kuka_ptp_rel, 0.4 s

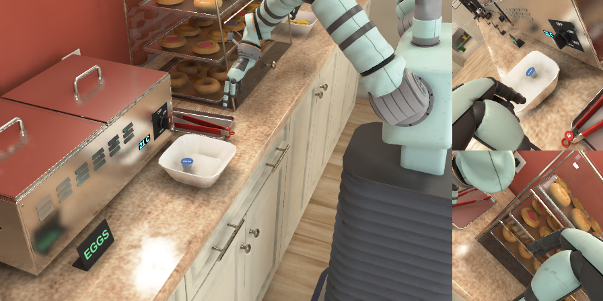R joints 140 72 -84 130 -110 102 -123, 360 -108 299, 0 0 -100, 100 0 0, 81, tips 13 -10 103, 18 89 104, 3 90 105. L joints 146 25 -141 94 153 -86 173, 494 132 136, 9 0 -100, -3 -100 0, 60, tips 13 11 103, 13 -87 104, 6 -37 62. Torso joints 240. Camera 7 1293 806, 33 -76 -56, -92 -40 0

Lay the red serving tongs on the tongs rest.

R: PTP_REL {A1 0.11, A2 0.09, A3 0.06, A4 0.05, A5 0.07, A6 0.08, A7 -0.04}
L: PTP_REL {A1 0.35, A2 0.08, A3 0.01, A4 0.28, A5 0.14, A6 -0.05, A7 0.06}
L: GRIP(60.3)
